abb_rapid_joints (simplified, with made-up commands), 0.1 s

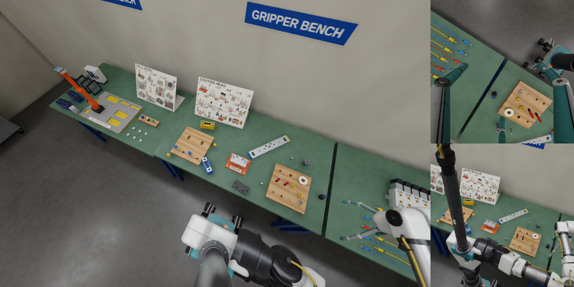R joints 57 107 -49 123 102 -92 -71, 329 -559 244, 0 0 -100, 0 100 0, 175, tips 0 -96 200, 83 48 200, -83 48 200. Torso joints 384. Base. Camera 50 15 1071, 43 20 -88, 41 -91 -1
MoveAbsJ [57.0,107.4,-48.9,123.0,102.3,-91.8,-70.8], v10, fine, tool0;
g_MoveTo 174.9;
Set_thumb [0.0,-96.2,199.6];
Set_index [83.2,48.0,199.6];
Set_middle [-83.2,48.0,199.6];
Set_torso [384.0];
Set_base [0.0,0.0,0.0];

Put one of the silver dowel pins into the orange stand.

MoveAbsJ [54.9,109.0,-47.3,123.6,103.1,-89.9,-71.1], v200, fine, tool0;
Set_torso [359.0];
